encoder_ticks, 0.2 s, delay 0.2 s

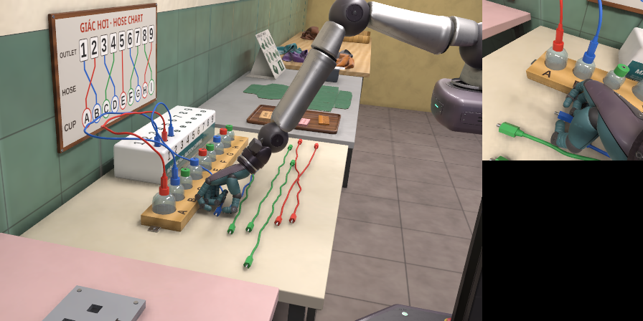R joints -14 82 14 70 -12 -13 30, 649 311 3, -3 45 -89, 100 5 -1, 14, tips 18 26 106, 17 67 107, 6 43 74, -10 40 67, -21 39 59. Torso joints 795. Base. Camera 368 1385 566, 19 -92 -35, -97 -23 6
1892,2976,2204,2841,1913,1902,2386,14,18,26,106,17,67,107,6,43,74,-10,40,67,-21,39,59,795,0,0,2048

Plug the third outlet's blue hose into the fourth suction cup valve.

1906,2995,2207,2833,1903,1890,2383,14,18,25,106,17,67,107,6,43,75,-10,40,66,-21,39,59,795,0,0,2049
